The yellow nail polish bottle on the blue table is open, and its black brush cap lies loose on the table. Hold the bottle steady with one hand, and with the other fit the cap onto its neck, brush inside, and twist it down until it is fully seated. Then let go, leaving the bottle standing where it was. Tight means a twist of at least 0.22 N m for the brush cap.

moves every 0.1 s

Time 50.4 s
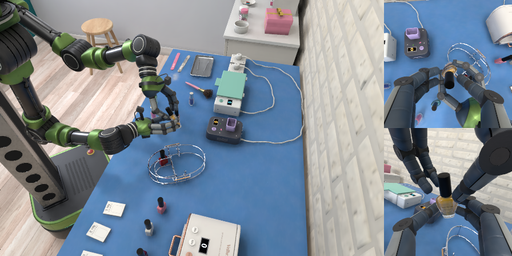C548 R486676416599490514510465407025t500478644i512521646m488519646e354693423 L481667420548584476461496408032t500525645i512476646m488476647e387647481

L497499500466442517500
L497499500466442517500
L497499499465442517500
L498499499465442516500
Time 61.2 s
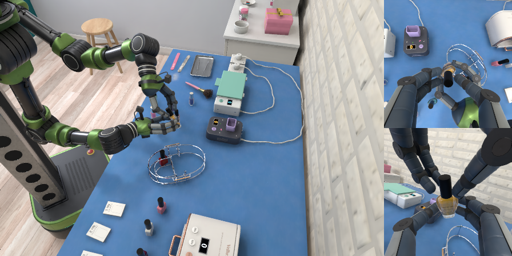C548 R486676416599490514510465407025t500478644i512522647m488519646e353693423 L481665420547584475458496409023t500520646i512480647m488480647e386648481

hold
hold
hold
L499499500
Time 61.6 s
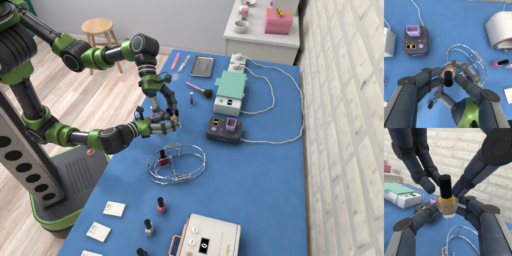C548 R486676416599490514510465407025t500478644i512522647m488519646e353693423 L481665420547584474459495409023t500520646i512480647m488480647e386648481

hold
hold
hold
Lt500499500i500501500m500501500
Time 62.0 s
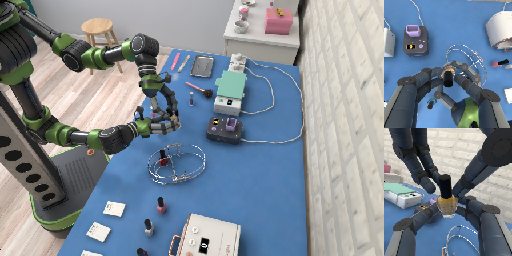C548 R486676416599490514510465407025t500478644i512522647m488519646e353693423 L481665420547584474459496409023t500520646i512480647m488480647e386648481

L498499500500499500500t500495500i500505500m500505500
Lt500495500
Lt500495500i500505500m500505500
Li500505500m500505500
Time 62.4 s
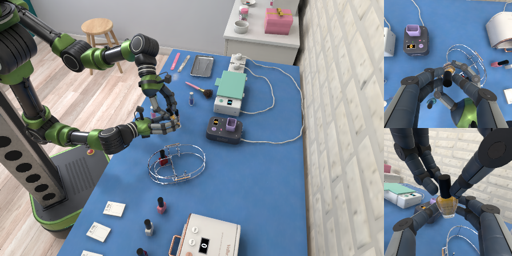C548 R486676416599490514510465407025t500478644i512522647m488519646e353693423 L481665419547584475459495409014t500516646i512485647m488485647e386648481

Lt500500499i500505500m500505500
L498498501502503499500t500501500i500505500m500505500
L499499501511518495500i500506500m500501500
L499498501520535490500i500506500
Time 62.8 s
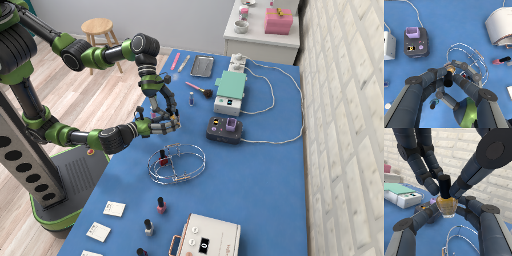C548 R486676416599490514509465407025t500478644i512521647m488519646e353693423 L481665420548584475451502413011t500517646i512490647m488489647e387647481

L499499500527548486500t500498499i500501499m500502499
L498499500530554484500t500488495i500507496m500509496
L497499500532557484500t500478490i500514493m500516493
L497498500532558484500t500476488i500517492m500518492
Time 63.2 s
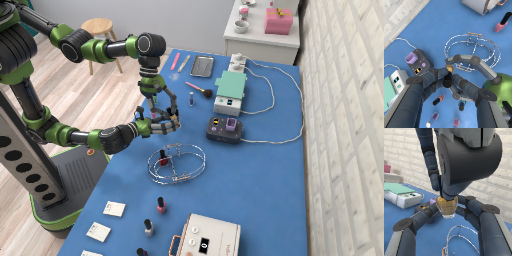C548 R486676416599490514509465407026t500477645i512521647m488519646e353693423 L481666420548584475416536460006t500514645i512492646m488490646e392634476

L497497500533558484500i500517492m500519492
L497498500533558484500m500520491
L497498500533558483500t500476488i500517491m500522490
L497498500533558483500t500476487i500517491m500522489
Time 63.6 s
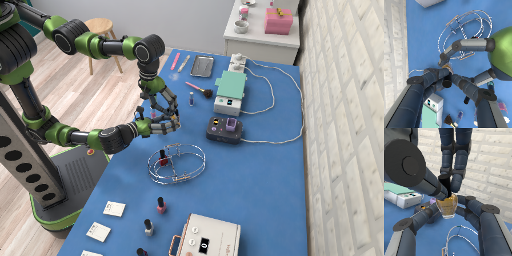C548 R486676416599490514509465407026t500477645i512521647m488519646e353693423 L481666420548584475422554531005t500514644i512493646m488490646e393621470

L497498501533558483500
L497498500533557483500
L497498500533557483500
L498498500533557482500
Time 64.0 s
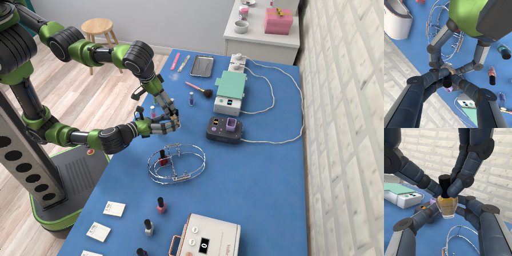C548 R486676416599490514510465407025t500477645i512521647m488519646e353693423 L481666420547584474469543585005t500514644i512494646m488490646e389625465

L498498500533558482500
L498497500533558482500
L498497500534558481500
L498497500533557481500
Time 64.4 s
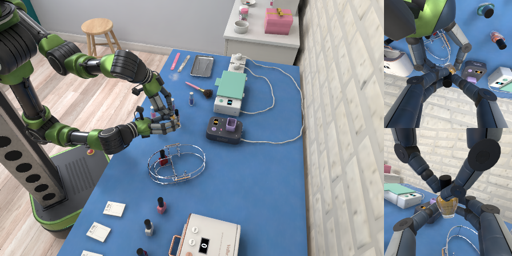C548 R486676416599490514510465407025t500478645i512522647m488519646e353693423 L481666420546585474534510593005t500514644i512494646m488490646e382640464

L498497500530552482500
L498497501526545484500
L498497500520536487500
L499498500516529490500
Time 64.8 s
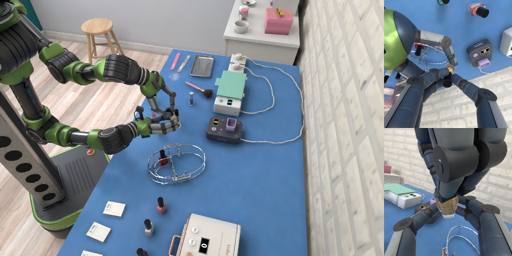C548 R485676416599490514510465407025t500478645i512522647m488519646e353693423 L481666420547585476573479565005t500514644i512494646m488490646e376652467

L499498500513525492500
L499498500512522493500
L499498500511520493500
L499498500509517494500
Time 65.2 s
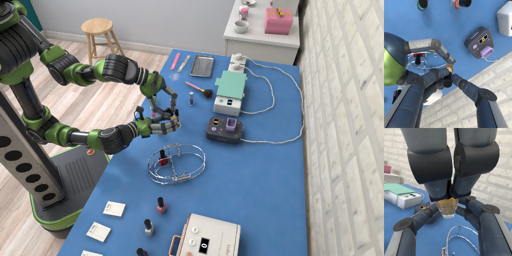C548 R486676416599490514509465407025t500478645i512522647m488519646e353693423 L481666420547585476584466542005t500514644i512493646m488491646e374657470

L498499500506512496500
hold
hold
hold
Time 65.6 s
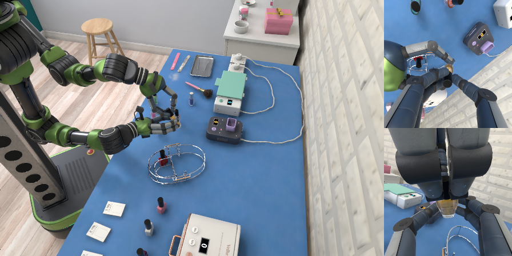C548 R486676416599490514509465407025t500477645i512521647m488519646e353693423 L481666420547585475586462534004t500514644i512493646m488491646e373659471

L499498500
hold
hold
hold
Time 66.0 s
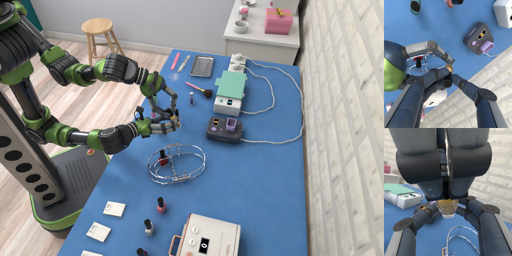C548 R486676416599490513509465407025t500477645i512521647m488519646e353693423 L481666420547585475586462534004t500514644i512493646m488491646e373659471

hold
hold
hold
L498498500506510496500
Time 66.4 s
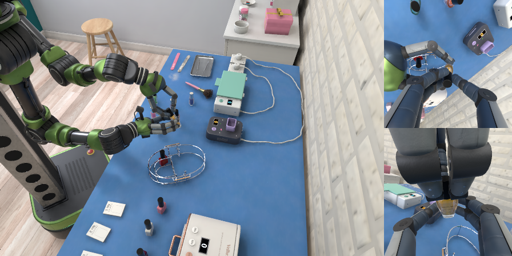C548 R486676416599490513509465407025t500477645i512522647m488519646e353693423 L481666420547585475586462534004t500514644i512493646m488491646e373659471

L498498500511518494500
L498498500510518494500
hold
hold
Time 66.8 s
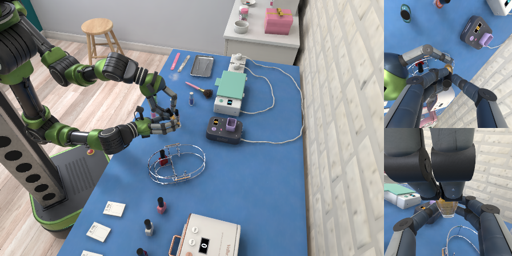C548 R486676416599490513509465407025t500477645i512521647m488518646e353693423 L481666420547585475588456516004t500513644i512493646m488491646e372661473

L499498500
hold
L499498500501501499500t500477489i500518491
hold
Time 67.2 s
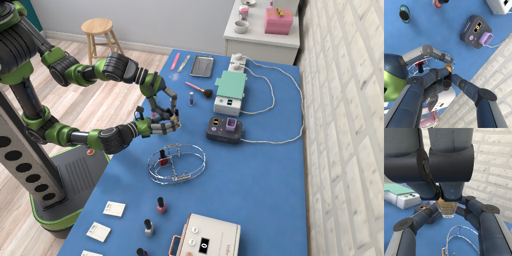C548 R486676416599490513509465407025t500477645i512521647m488518646e353693423 L481666420547585475588455515004t500513644i512493646m488491646e372661473

hold
hold
Rt500525489i500477490m500481492
hold
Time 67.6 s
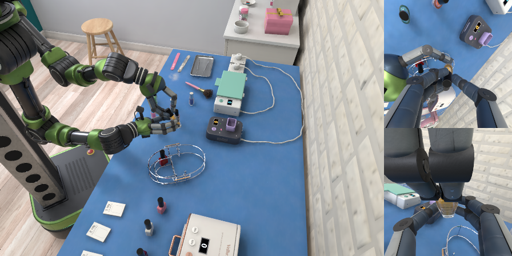C548 R486676416599490513509465407025t500477645i512521646m488518645e353693423 L481666420547585475588455515004t500513644i512493646m488491646e372661473

hold
hold
Lt500481491i500515493m500518491
Lt500493497i500506497m500507497
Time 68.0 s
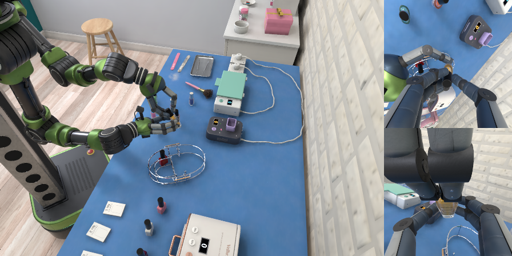C548 R486676416599490513509465407025t500477645i512521646m488518645e353693423 L481666420547585475588455515005t500514644i512493646m488491646e372661473

Lt500501500i500499500m500499500
Lt500502500i500498500m500498500
Lt500503500i500498500m500497500
Lt500504500i500498499m500496500
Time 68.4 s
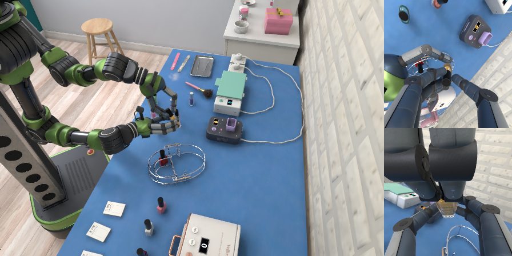C548 R486676416599490514510465407025t500478645i512521646m488519645e353693423 L481666419548584475588455515011t500516644i512488647m488488647e372661473

Lt500512500i500486499m500486499
Lt500512501i500481499m500482500
Lt500508501i500480499m500484500
Li500491500m500494500
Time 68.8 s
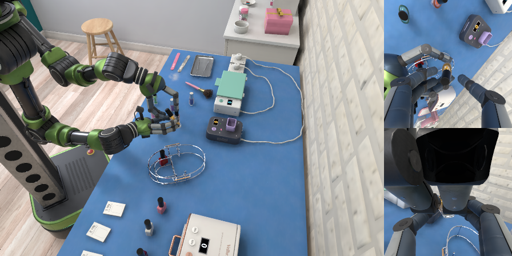C548 R486676416599490514510465407025t500477645i512521646m488519645e353693423 L481666419548584475588455514040t500528645i512470646m488471646e372661473

Li500500501m500501500
hold
L498498501m500502500
L494492503i500502500
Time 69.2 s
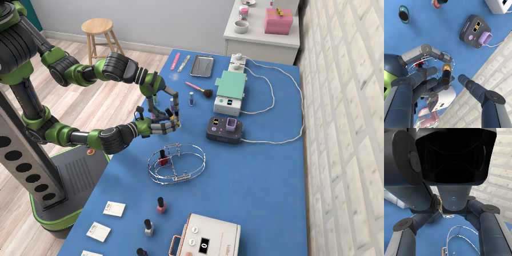C548 R486676416599490514510465407025t500477645i512521646m488519645e353693423 L481666419547585475588455514038t500528646i512472647m488473646e372661473

L490483506
L485471511499500499500
R500498499 L484463517499499498500
R505495493501503500500 L490459526498498497500
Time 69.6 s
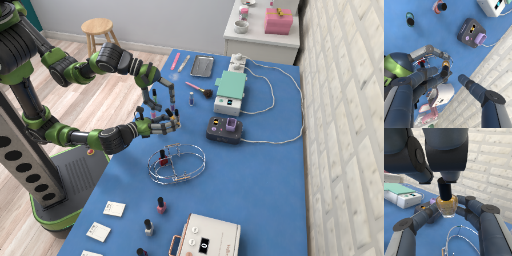C548 R486676416599490514509465407025t500477645i512521646m488519645e354693423 L477657423549584475587454515038t500528646i512473647m488473646e371662474

R513492484503506501500 L499460533497496495500
R524487472505511503500 L508463539496494493500
R533484462507515504500 L513467540495493491500
R539482455508518504500 L513473536495494492500
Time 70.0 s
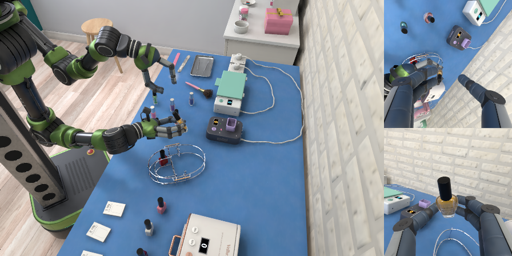C548 R494673407600493502499470405025t500477645i512521646m488519645e359694421 L480645435556579474582448523038t500528646i512473647m488473646e373663478

R542483452508520504500 L511479529496495493500
R543484451509520504500 L507486519
R544486450509520504500
R544488450509521504500
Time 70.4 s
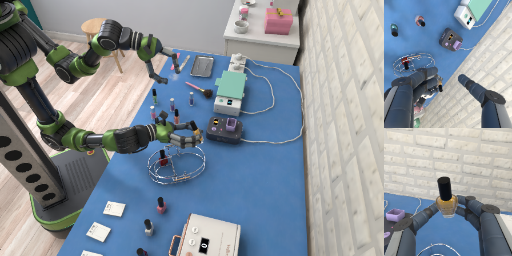C548 R508668391598498480480479404025t500477645i512521646m488519645e372694416 L482641441561575474579445527038t500528646i512473647m488473646e374663481

R544490449509521504500
R544493450509521504500
R544495449509521504500
R545497449509521504500
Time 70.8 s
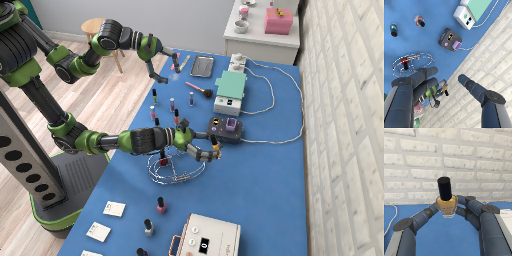C548 R523667374591506459460486409025t500477645i512521646m488519645e387692410 L483641441561575474579445527038t500528646i512473647m488473646e374663481

R545499449509521504500
R545502449509520504500
R545504450509520505500
R545507450509520505500
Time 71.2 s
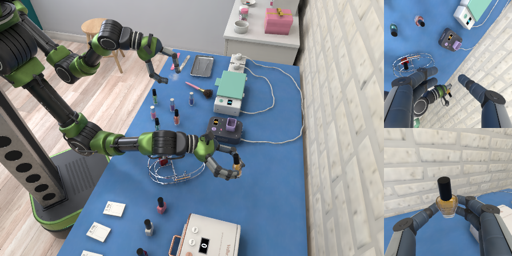C548 R537668357579515441441493419025t500477645i512521646m488519645e403687405 L483641441561575474579445527038t500528646i512473647m488473646e374663481

R545509450508520505500
R544511450508520504500
R544513451508520504500
R544515451509520504500
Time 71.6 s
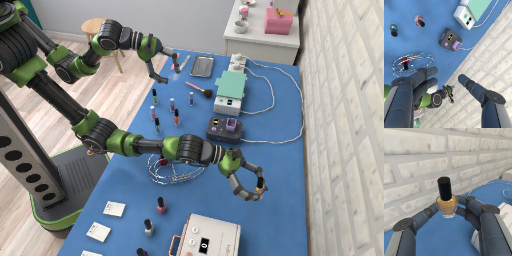C548 R552673341564525427425496434025t500477645i512521646m488519645e420676399 L483641441561575474579445527038t500528646i512473647m488473646e374663481

R543517452509520504500
R536515459507517504500
R527512469506513503500
R516507482
